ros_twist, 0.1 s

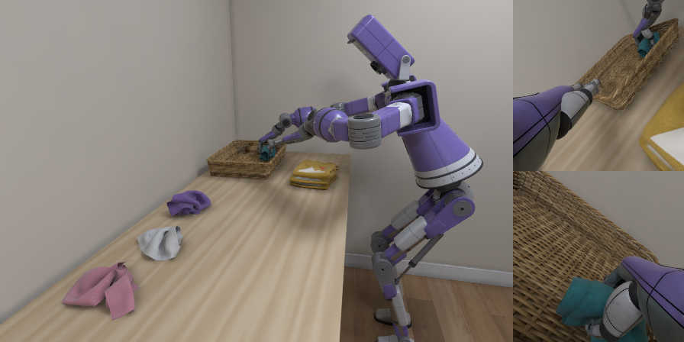R 727 -270 836, 4 0 -100, 100 1 4, 21, tips 15 25 124, 21 61 125, 4 61 125, -12 57 122. L 501 158 943, 16 -7 -98, -89 42 -17, 30, tips 55 -104 74, 27 -143 97, 4 -153 102, -17 -145 97. Base. Camera 243 1521 1333, 27 -91 -30, -96 -28 -3

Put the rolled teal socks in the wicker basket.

right_twist: {linear: {x: 0.000, y: 0.000, z: -0.030}, angular: {x: 0.00, y: 0.00, z: 0.00}}
right_gripper: {position: 0.019}
right_thumb: {thumb_x: 0.000, thumb_y: 0.000, thumb_z: 0.000}
right_index: {index_x: 0.000, index_y: 0.000, index_z: 0.000}
right_middle: {middle_x: 0.000, middle_y: 0.000, middle_z: 0.000}
right_ring: {ring_x: 0.000, ring_y: 0.000, ring_z: 0.000}
left_twist: {linear: {x: 0.000, y: 0.000, z: 0.000}, angular: {x: 0.00, y: 0.00, z: 0.00}}
left_gripper: {position: 0.030}
left_thumb: {thumb_x: 0.000, thumb_y: 0.000, thumb_z: 0.000}
left_index: {index_x: 0.000, index_y: 0.000, index_z: 0.000}
left_middle: {middle_x: 0.000, middle_y: 0.000, middle_z: 0.000}
left_ring: {ring_x: 0.000, ring_y: 0.000, ring_z: 0.000}
cmd_vel: {linear: {x: 0.000, y: 0.000}, angular: {z: 0.00}}
